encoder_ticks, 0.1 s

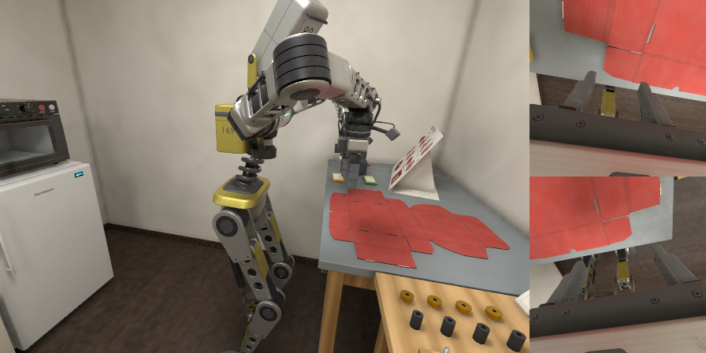R joints 126 51 -118 128 110 -75 68, 337 -173 191, 0 6 -100, 1 -100 -6, 93. L joints 117 46 -127 129 -84 63 -103, 332 162 107, 0 -6 -100, 2 -100 6, 60. Torso joints 437. Base. Camera 279 -882 418, -25 91 -32, 96 27 2
3486,2629,705,3499,3297,1194,2821,93,3383,2577,608,3521,1090,2761,873,60,437,0,0,2048

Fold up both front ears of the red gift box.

3430,2622,668,3512,3219,1248,2845,85,3320,2576,611,3513,1026,2748,893,60,437,0,0,2048
